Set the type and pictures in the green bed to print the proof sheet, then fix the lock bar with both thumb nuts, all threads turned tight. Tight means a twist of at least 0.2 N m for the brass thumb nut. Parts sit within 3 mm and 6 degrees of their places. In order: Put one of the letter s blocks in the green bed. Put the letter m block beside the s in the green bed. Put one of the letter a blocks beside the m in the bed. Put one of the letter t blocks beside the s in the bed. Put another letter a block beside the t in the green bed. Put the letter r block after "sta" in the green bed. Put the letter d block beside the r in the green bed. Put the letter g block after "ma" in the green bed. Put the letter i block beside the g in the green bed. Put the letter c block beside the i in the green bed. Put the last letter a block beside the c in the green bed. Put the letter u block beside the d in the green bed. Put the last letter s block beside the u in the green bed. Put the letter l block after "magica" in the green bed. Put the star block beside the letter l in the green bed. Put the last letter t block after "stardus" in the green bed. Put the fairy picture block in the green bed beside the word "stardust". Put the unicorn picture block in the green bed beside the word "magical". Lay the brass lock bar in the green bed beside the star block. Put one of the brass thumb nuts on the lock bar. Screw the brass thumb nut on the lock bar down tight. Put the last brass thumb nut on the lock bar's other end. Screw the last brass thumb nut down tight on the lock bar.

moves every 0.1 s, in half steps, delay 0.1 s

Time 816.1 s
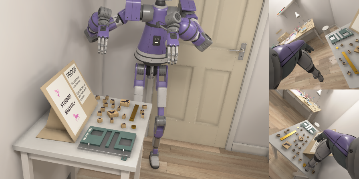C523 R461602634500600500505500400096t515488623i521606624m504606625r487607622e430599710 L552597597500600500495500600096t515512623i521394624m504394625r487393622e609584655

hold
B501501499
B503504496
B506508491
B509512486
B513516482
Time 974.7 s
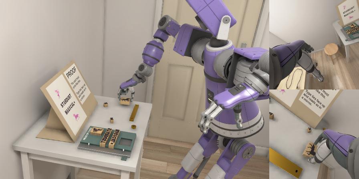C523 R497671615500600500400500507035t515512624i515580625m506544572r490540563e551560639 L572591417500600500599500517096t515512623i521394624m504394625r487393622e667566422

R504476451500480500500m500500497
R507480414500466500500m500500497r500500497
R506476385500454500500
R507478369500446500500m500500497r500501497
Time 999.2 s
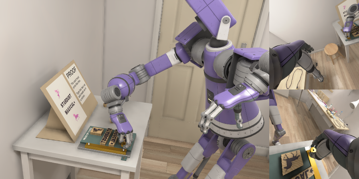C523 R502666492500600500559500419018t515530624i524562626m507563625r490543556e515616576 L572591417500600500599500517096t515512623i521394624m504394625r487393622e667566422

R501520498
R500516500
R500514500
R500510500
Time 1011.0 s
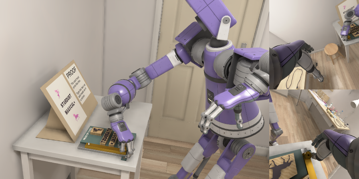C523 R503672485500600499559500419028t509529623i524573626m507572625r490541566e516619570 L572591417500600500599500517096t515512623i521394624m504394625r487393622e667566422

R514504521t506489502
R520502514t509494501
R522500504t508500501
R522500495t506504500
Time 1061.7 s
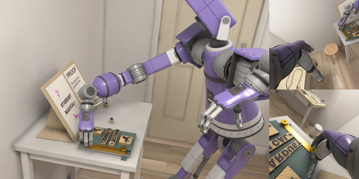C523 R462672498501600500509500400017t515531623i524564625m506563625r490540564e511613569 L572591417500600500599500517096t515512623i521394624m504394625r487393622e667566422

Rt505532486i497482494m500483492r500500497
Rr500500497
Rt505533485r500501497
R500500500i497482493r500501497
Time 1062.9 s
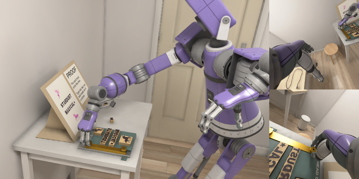C523 R463672498501600500462501407016t511532623i524563625m505562625r490542556e515616579 L572591417500600500599500517096t515512623i521394624m504394625r487393622e667566422

R501500498499562502500e515518501
R501500498500552500500
R501500498500544500500t514533485m498483492
R500500500500534500500
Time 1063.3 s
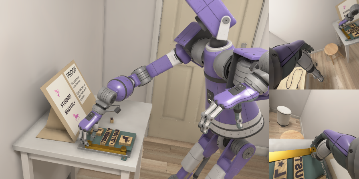C523 R463672498500600500426500433015t509532623i526561625m508564625r490543556e518620579 L572591417500600500599500517096t515512623i521394624m504394625r487393622e667566422

R500500500500522500500t515533484i495485494
R500500500500514500500
R500500500500512500500t517534484m498482492
R500500500500500500500
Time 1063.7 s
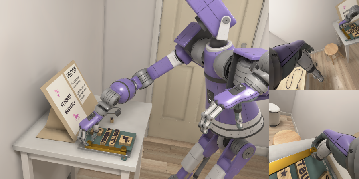C523 R463672498500600499415499447016t509532623i524561625m507564625r490543556e520623577 L572591417500600500599500517096t515512623i521394624m504394625r487393622e667566422

hold
hold
hold
Rt516534483
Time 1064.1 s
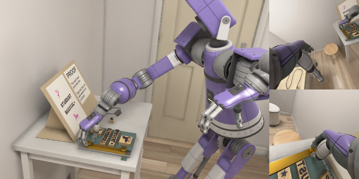C523 R463672498500600499416499446016t511532623i524562625m507564625r490543556e520623577 L572591417500600500599500517096t515512623i521394624m504394625r487393622e667566422

Rt515531486i497485494m498484492
Rt507515496i499493498m499492497
Rt498500500i500499500m501500500
R500496500503502499500t498499500i500501500m501501500
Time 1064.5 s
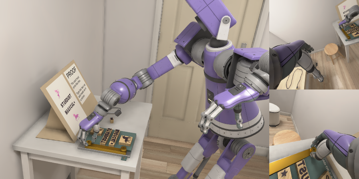C523 R463672498500600499416499446017t513531624i524562625m506564625r490543556e520623577 L572591417500600500599500517096t515512623i521394624m504394625r487393622e667566422

R500490500t499499500i500502500m501502500
R500478500t500499500i499502500m500502500
R500464500t500497500i499503500m500503500
R508458511500494500500t501493500i500507500m500505500r500498504
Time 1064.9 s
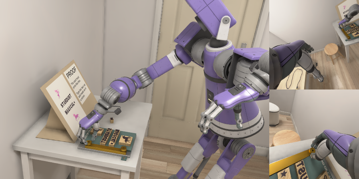C523 R463669498500600500415500447022t512529624i524565625m507567625r490543556e519622577 L572591417500600500599500517096t515512623i521394624m504394625r487393622e667566422

R519454525500488500500t502494500i500505500r500497506
R532448543500478500500t503496500r500498508
R548438557500470500500t502499500i500501500
R555434570501464498500m499500500r500500504
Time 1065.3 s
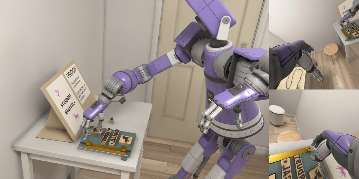C523 R468659504499600500422500438033t514523624i524570625m507571625r490540563e519619585 L572591417500600500599500517096t515512623i521394624m504394625r487393622e667566422

R560436577499460497500
R564444579499458497500
R564448579501458498500e527434598
R556460568501464498500
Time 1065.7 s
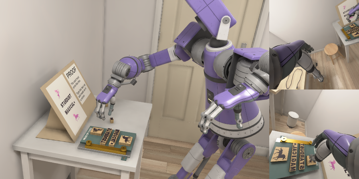C523 R480646519499600500442499418034t514522624i524571625m506571625r490540566e522610605 L572591417500600500599500517096t515512623i521394624m504394625r487393622e667566422

R543478553499472497500
R527492531499482497500
hold
hold
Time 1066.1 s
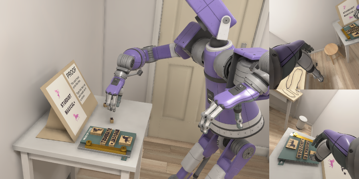C523 R488641529499600500457499410034t514522624i524571625m506571625r490540566e528600618 L573591417500600500599500517096t515512623i521394624m504394625r487393622e667566422

hold
hold
hold
hold
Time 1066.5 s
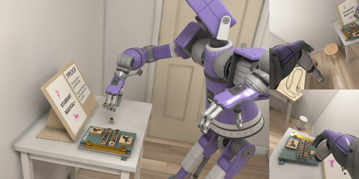C523 R488641529500600500458500409034t514522624i524571625m506571625r490540566e528600619 L572591417500600500599500517096t515512623i521394624m504394625r487393622e667566422

hold
hold
hold
hold
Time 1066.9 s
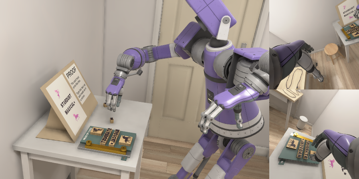C523 R488641529500600500457500409034t514522624i524571625m506571625r490540566e528600619 L572591417500600500599500517096t515512623i521394624m504394625r487393622e667566422

done
